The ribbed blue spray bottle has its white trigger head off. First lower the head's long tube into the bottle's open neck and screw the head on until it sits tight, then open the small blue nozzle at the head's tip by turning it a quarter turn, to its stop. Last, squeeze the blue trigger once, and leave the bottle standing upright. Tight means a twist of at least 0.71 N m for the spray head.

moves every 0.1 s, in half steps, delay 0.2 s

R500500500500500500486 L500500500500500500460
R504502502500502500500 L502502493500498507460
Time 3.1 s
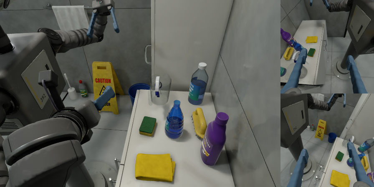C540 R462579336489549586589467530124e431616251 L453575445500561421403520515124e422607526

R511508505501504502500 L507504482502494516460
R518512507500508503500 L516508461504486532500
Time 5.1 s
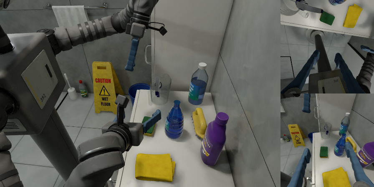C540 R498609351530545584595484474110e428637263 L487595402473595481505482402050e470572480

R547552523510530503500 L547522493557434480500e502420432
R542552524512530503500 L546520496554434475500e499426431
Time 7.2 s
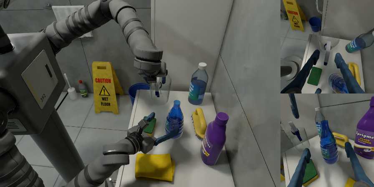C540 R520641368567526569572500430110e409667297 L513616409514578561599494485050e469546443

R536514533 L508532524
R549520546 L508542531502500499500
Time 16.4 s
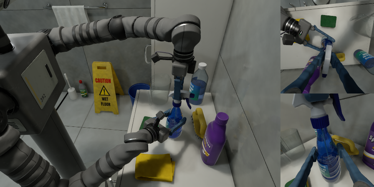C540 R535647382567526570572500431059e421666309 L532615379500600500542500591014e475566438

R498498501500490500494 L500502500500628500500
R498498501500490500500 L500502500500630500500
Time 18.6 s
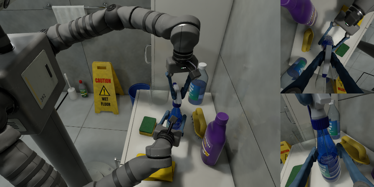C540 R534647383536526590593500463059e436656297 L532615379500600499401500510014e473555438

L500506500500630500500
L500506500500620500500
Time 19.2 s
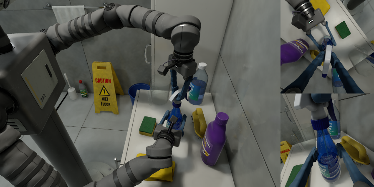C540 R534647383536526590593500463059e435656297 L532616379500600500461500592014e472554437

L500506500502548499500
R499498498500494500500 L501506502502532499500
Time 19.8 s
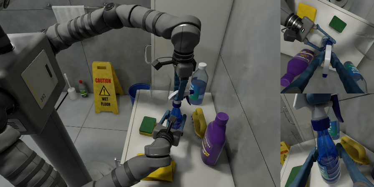C540 R534646383538525589592499461058e435656298 L532616379499600499490501600014e472553437

R500500500500500500500
hold
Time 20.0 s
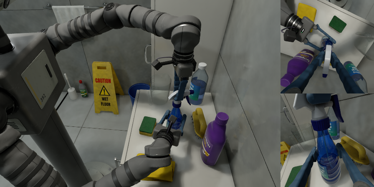C540 R534646383538525589592499461057e435656298 L532616379499600499490501600014e472553437

hold
hold
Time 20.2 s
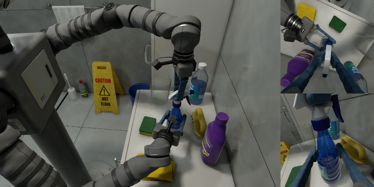C540 R534646383539525589592499460057e434657298 L532616379499600499491500600014e472553437

R500500500500500500500
hold
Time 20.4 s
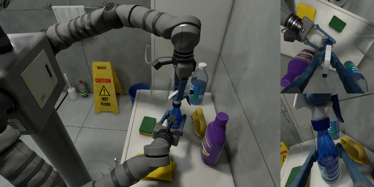C540 R534646383539525589592499460057e434657298 L532616379499600499492500600014e472553437

hold
hold
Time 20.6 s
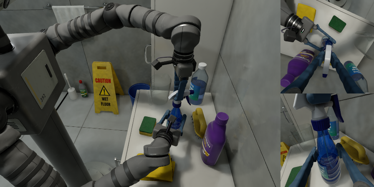C540 R534646383540525588591499459057e434657298 L532616379499600500492500600014e472553437

hold
R500500500500498500527
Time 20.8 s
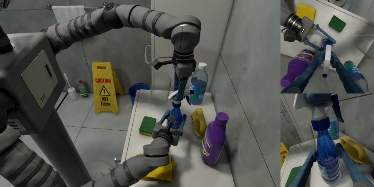C540 R534646383540525588591499459057e434657298 L532616379499600500492500600014e472553437

hold
hold
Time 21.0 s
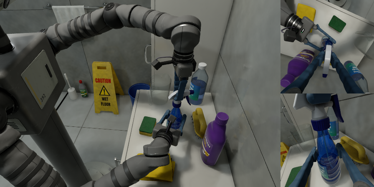C540 R534646383540525588591499459057e434657298 L532616379499600500492500600014e472553437

hold
hold
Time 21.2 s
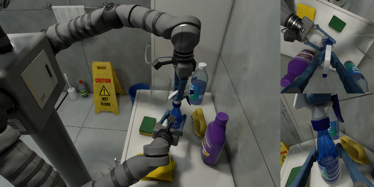C540 R534646383539525588591499459067e434657298 L532616379499600500493500600014e472553437

L501506502
R497500492500496503500 L501504502502474499500
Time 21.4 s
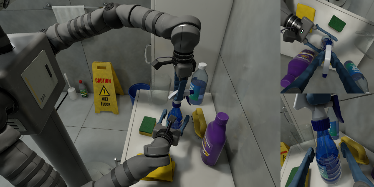C540 R534646383539525589592499460085e434657298 L532616379500600500493500600014e472553437

R489496475501492504500 L501498502500432500500
R482488456504494509500 L500496500500394500500
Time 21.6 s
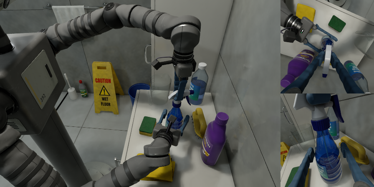C540 R534646383538525589592500461085e434657298 L532616379500600500490500599014e472553437

R476480441509500513500 L500496500500374500500
R472470431515504521500 L497496500500368500500
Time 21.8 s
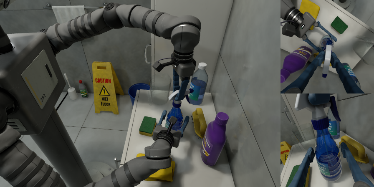C540 R532646380536526590593502463085e434656295 L532616379500600500461500592014e472553437

R471462427520508530500 L500496500500368500500
R472452429527510540500e469504471 L500496500500368500500
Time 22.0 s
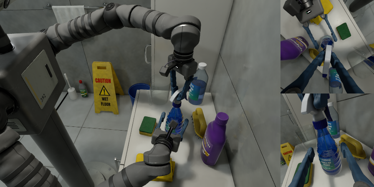C540 R530643374535524590592509462085e432656291 L532616379500600500427500569014e472554437

R474446435532512546500e470508483 L500496500500370500500
R477444448535512551500 L500496500500370500500
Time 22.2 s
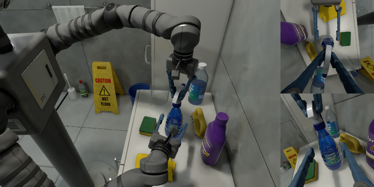C540 R527639367536521591589522460085e429656288 L532616379500600500406500534014e472554437

R480444463537514554500 L500496500500370500500
R485446479539514556500 L500496500500368500500
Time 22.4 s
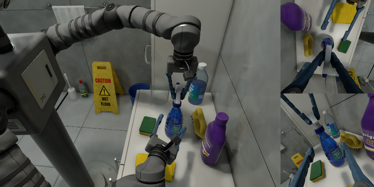C540 R525634362537517591582540460085e426657287 L532616379500600500400500494014e472554437

R490450493540516558500 L500496500500368500500
R491450502539514556500 L500498500500368500500
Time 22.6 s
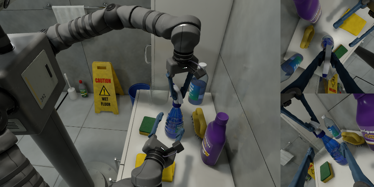C540 R524629359538513591572558462085e425658287 L532615379500600500411499455014e472555437

R492452506539516556500e490522540 L499498498500370500500
R492452506539516556500e490522544 L499498498500370500500
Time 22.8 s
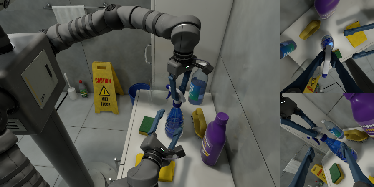C540 R523625359541509591558574467085e424659289 L532615379500600499436499423014e473555438

R492454506539516556500e492522546 L498498501500370500500
R494454505537514554500 L498498501500368500500e504512505
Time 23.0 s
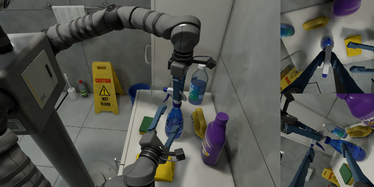C540 R522621360544505590543587474085e423661293 L532615379500600499471500404014e473556438

R494458505535514551500 L500496500500368500500
R495464504532512544500 L502498499500368500500
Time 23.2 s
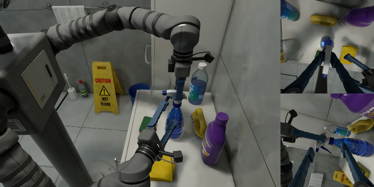C540 R521616360548503588526595483085e422663297 L532616379500600500512500401014e473556438

R496470501526510535500 L500500500500370500500
R497480502518506524500 L500502500500394500500
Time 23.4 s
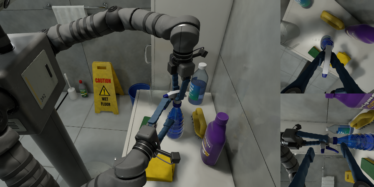C540 R521613361551501586511599492085e422664300 L532615379500600500550499414014e473558438

L500500500500436500500
hold
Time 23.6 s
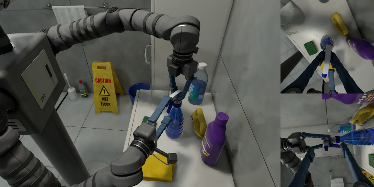C540 R521611361553500585502600499085e422665302 L532616379501600500578500438014e474558438

L500500500
hold
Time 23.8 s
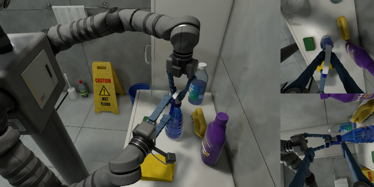C540 R521610361553500585500600500085e422665303 L532616379500600500585500447014e474558438

hold
R505500506500498500460
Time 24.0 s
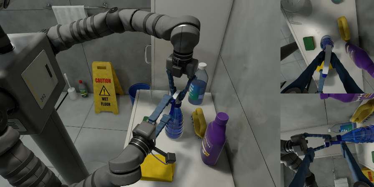C540 R521610361553500585501600500085e422665303 L532616379500600500585500447014e474558438

R512500516500498500460
R519500529500498500460
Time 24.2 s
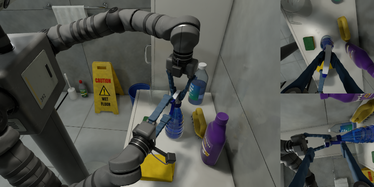C540 R521610361553500585501600500085e423665303 L532616379500600500585500447014e474558438

R523500535499498498500
R521500532
